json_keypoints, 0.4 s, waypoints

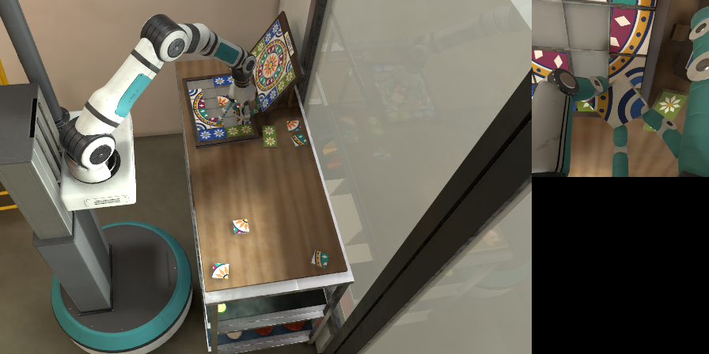R 563 326 99, 4 -5 -100, 68 -73 7, 54, tips 0 -34 147, 100 -32 139, 21 29 146, -21 28 146, -100 -32 139. Base. Camera 300 -886 1539, 17 52 -83, 98 -18 9
{"arm": {"points": [557.5, 332.5, 218.4, 537.3, 353.1, 96.2, 588.0, 299.4, 101.1], "thumb": [0.0, -34.3, 146.9], "index": [99.9, -32.5, 139.5], "middle": [20.8, 28.8, 146.3], "ring": [-20.6, 28.5, 146.4], "little": [-100.4, -32.2, 139.0]}, "base": [0.0, 0.0, 0.000]}

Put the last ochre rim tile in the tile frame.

{"arm": {"points": [552.0, 435.7, 202.0, 534.2, 440.6, 79.8, 590.6, 423.7, 85.2], "thumb": [0.0, -30.3, 145.4], "index": [99.9, -32.6, 139.1], "middle": [19.4, 25.7, 145.3], "ring": [-18.5, 25.0, 145.4], "little": [-100.3, -32.2, 139.0]}, "base": [0.0, 0.1, 0.000]}
